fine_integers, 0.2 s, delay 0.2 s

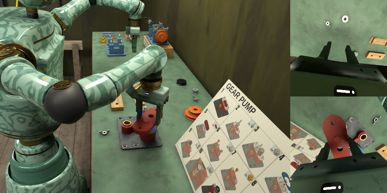R 507 -260 128, 0 -1 -100, -86 51 -1, 58. L 467 332 162, -1 0 -100, 4 -100 0, 46. Base. Camera 438 -941 607, 7 86 -50, 100 -5 4
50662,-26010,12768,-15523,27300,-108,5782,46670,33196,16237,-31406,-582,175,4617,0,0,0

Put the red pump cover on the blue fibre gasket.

50668,-18172,13475,-22511,21929,-28,4774,46635,33204,16239,-31417,-582,167,4617,5,14,3
